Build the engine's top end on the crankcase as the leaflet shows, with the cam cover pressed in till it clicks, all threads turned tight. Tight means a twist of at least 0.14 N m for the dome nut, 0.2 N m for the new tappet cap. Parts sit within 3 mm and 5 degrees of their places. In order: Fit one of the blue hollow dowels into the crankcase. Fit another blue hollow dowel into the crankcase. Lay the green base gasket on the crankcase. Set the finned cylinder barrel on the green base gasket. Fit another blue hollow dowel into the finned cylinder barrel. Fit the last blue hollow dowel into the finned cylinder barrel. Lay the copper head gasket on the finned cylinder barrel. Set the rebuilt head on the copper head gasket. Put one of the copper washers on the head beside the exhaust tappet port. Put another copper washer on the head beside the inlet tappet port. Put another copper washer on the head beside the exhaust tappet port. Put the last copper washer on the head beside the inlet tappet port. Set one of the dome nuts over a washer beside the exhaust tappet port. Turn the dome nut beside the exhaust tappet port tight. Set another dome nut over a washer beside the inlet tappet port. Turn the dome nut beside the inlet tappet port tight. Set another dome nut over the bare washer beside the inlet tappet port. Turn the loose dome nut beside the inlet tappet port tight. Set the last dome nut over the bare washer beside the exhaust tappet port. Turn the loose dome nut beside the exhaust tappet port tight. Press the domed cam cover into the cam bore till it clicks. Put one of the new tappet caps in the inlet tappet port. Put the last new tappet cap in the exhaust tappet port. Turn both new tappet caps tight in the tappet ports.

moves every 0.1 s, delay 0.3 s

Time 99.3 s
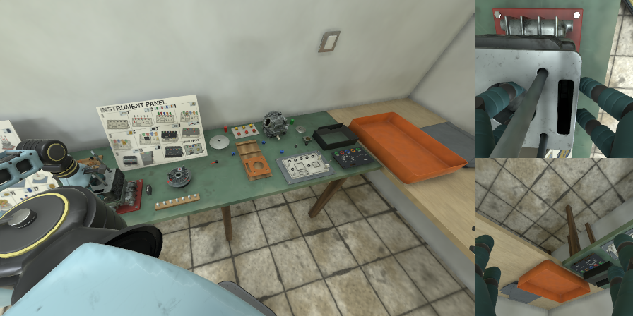C549 R617580266518594529415500553112t519434631i519566631m481566631r481434631e611547176 L372636334497600508525509404048t519531630i519467631m481467631r481531631e381553259 E531549

Li500495500
Li500495500m500497500
L501498500
L501494500m500498500
L501486500
L501477500
L501465499m500500501
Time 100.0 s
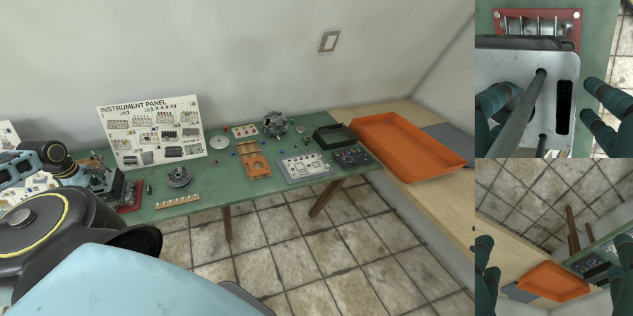C549 R617580266518594529415500553112t519434631i519566631m481566631r481434631e611547176 L372635334497600508525509404057t519536631i519463631m481462631r481536631e381553259 E531549

L501455498i500500501m500501500
L501447498i500503500m500502500e502491491
L500443499
L500443499i500503500
L500447499m500501500
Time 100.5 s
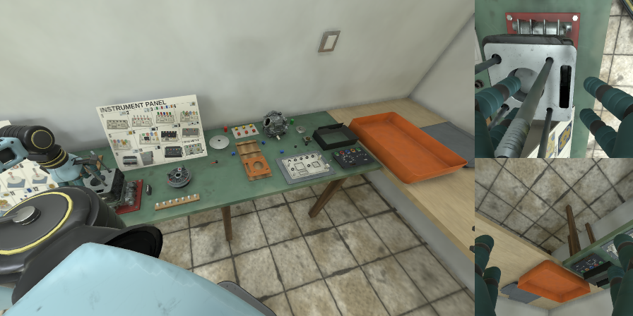C549 R617580266518594529415500553112t519434631i519566631m481566631r481434631e611547176 L372622334497600508525509404060t519536631i519460631m481462631r481536631e381550256 E531549

L500458499
L500470499
L500483499
hold
hold
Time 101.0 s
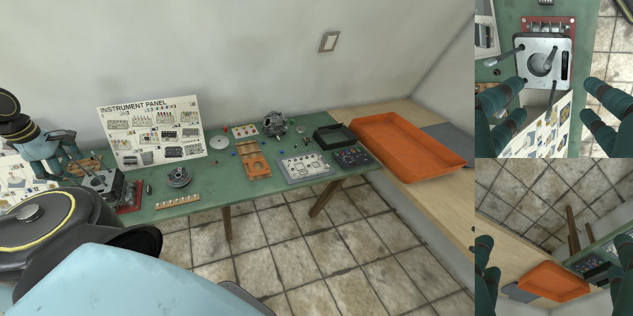C549 R617580266518594529415500553112t519434631i519566631m481566631r481434631e611547176 L373598334497600508525509403056t519536631i519464631m481463631r481536631e382545253 E531549

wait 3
L499501500
hold
L499501500
hold
hold
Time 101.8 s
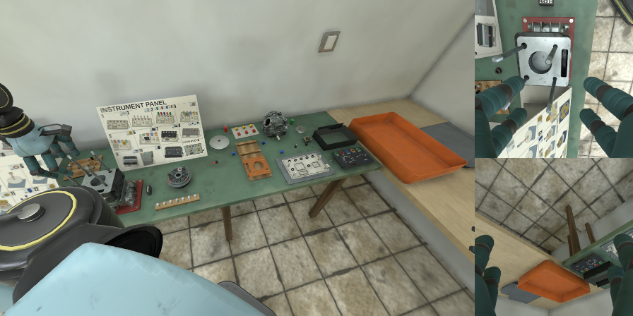C549 R617580266518594529415500553112t519434631i519566631m481566631r481434631e611547176 L373597334497600508525508403056t519536631i519464631m481463631r481536631e382544254 E531549

L500498502500497500500t500495500i500505500m500505500r500495500
L501496504500494500500t500488500i500512500m500512500r500488500
L502493508499488499500t500488500i500512500m500512500
L503490511499483498500t500488500i500512500m500512500r500488500
L504487516498476497500t500498500i500502500m500502500r500498500e497498522
L504484520498471497500t500489497i500517495m500517495r500484496e497499527
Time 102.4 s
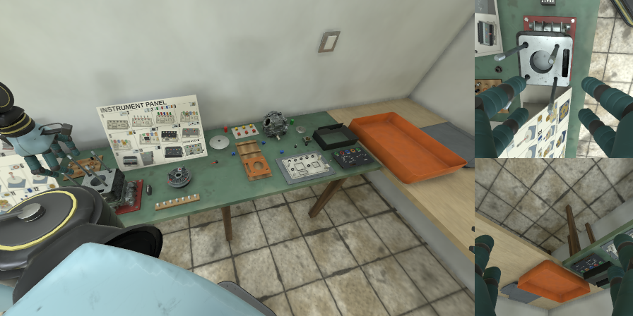C549 R617580266518594529415500553112t519434631i519566631m481566631r481434631e611547176 L372597335497600508528508404049t519532631i519467631m481467631r481532631e382544255 E531549

L505482522497468498500t500496500i500505500m500505500r500496500
L505482522497468498500
L505484520498471499500t500493498i500511497m500511497r500489497
L504486516499476499500t500479490i500530484m500530484r500470484
L503490511499482500500t500501501i500498501m500499501r500501501
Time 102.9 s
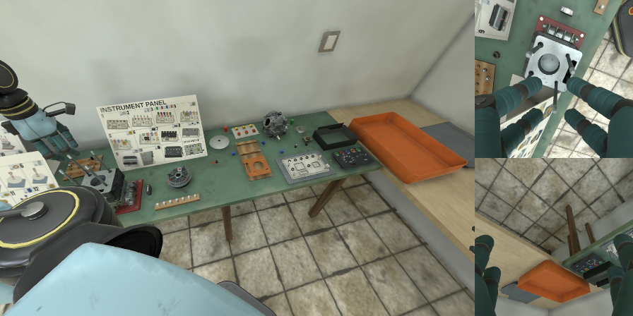C549 R617580266518594529415500553112t519434631i519566631m481566631r481434631e611547176 L374590342499600504561504421018t519518630i519484629m481483629r481517629e381543264 E531549

L502493507499488500500t500507503
hold
L500498501
hold
Li500499500
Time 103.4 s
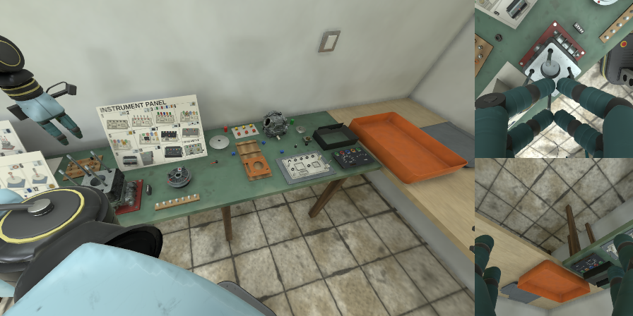C549 R617580266518594529415500553112t519434631i519566631m481566631r481434631e611547176 L376585349500600500584500446007t519513630i519490629m481489629r481511629e381541273 E531549

Lm500499500
hold
B497504498
B492511495
B487519492
B482527489
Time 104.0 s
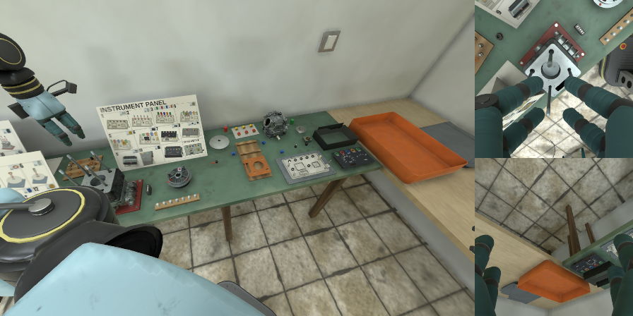C549 R617580266518594529415500553112t519434631i519566631m481566631r481434631e611547176 L376585350499600500585500448019t519518631i519482631m481482631r481518631e381541274 E531549

B477535486
B472541483
B469546481
B466550479
B464554477
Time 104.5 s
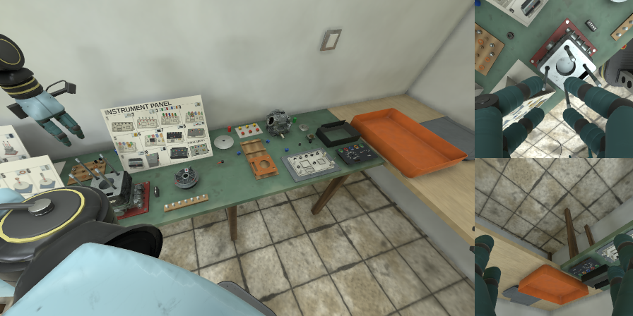C549 R617580266518594529415500553112t519434631i519566631m481566631r481434631e610547176 L375584349499600500585501448019t519518631i519482631m481482631r481518631e381541274 E531549

B462556476
B462558475
B462558476
B462556476
B464553477
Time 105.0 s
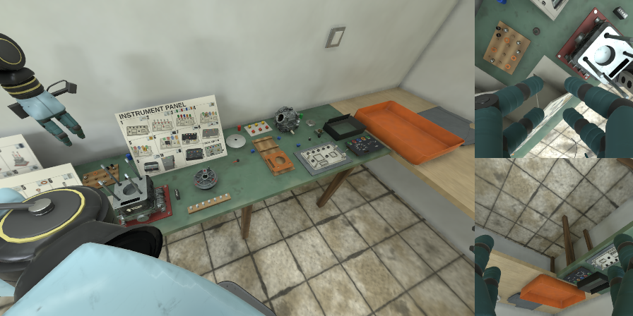C549 R617580266518594529415500553112t519434631i519566631m481566631r481434631e611547176 L376584350499600500585501448019t519518631i519482631m481482631r481518631e381541274 E531549

B466550479
B469546481
B473540483
B478533486
B482526489
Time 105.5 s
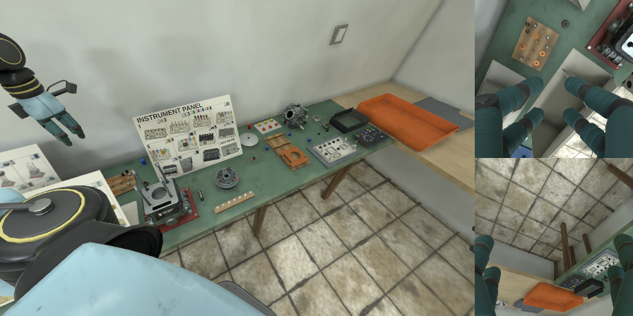C549 R617580266518594529415500553112t519434631i519566631m481566631r481434631e615547177 L376585350500600500585500448019t519518631i519482631m481482631r481518631e385541274 E531549

B487519492
B492511495
hold
hold
hold
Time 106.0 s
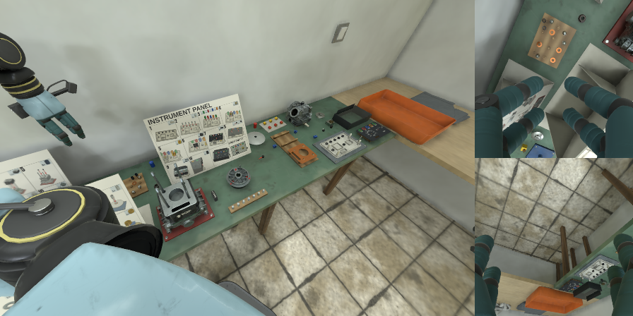C549 R618580266518594529415500553112t519434631i519566631m481566631r481434631e613547176 L376585349500600500585500448019t519518631i519482631m481482631r481518631e383541274 E531549

hold
hold
hold
hold
hold
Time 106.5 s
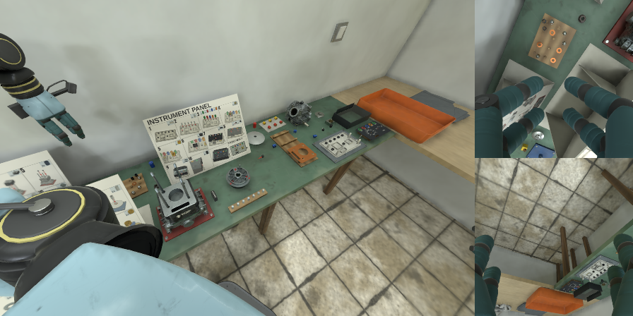C549 R617580266518594529415500553112t519434631i519566631m481566631r481434631e611547176 L375584350499600500585501448019t519518631i519482631m481482631r481518631e381541274 E531549

hold
L501505501
L501512503
L501524507
L502534510
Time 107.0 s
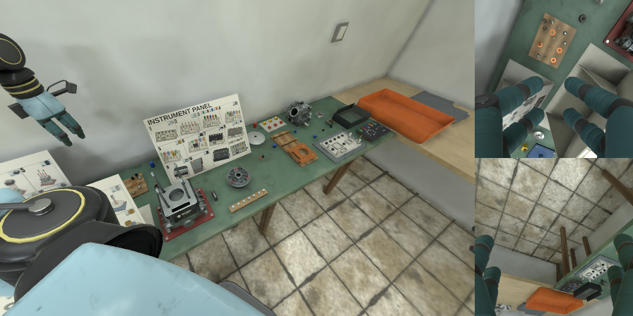C549 R617580266518594529415500553112t519434631i519566631m481566631r481434631e611547176 L376585350499600500585500448019t519518631i519482631m481482631r481518631e381541274 E531549

L504547515
L504557518
L505564521
L505568522
L505570522
